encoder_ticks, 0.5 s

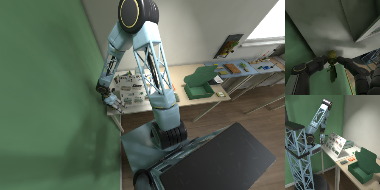R joints 7 38 39 128 135 -29 23, 502 225 54, -4 3 -100, -73 -68 0, 23, tips 0 -25 176, 30 122 159, 0 22 177, -30 121 159. Torso joints 503. Base. Camera 4 171 843, 51 -26 -82, -46 -89 0
2132,2483,2489,3504,3586,1716,2311,23,0,-25,176,30,122,159,0,22,177,-30,121,159,503,0,0,2048

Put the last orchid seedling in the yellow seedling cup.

2157,2464,2521,3504,3611,1693,2291,7,0,-12,171,30,106,170,0,3,170,-30,106,170,503,0,0,2048
